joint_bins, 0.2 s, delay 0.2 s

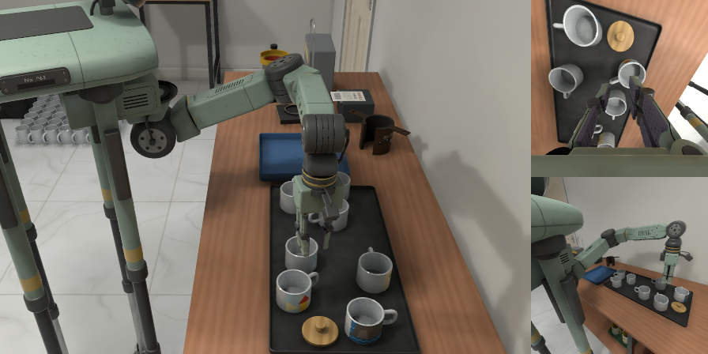R joints 21 113 83 90 67 97 -11, 407 -489 983, 0 1 -100, -98 22 0, 30. Torso joints 612. Base. Camera -27 -1161 1674, 36 74 -56, 90 -43 1

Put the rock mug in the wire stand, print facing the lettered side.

139 127 137 110 129 126 108 65 128 128 128 128
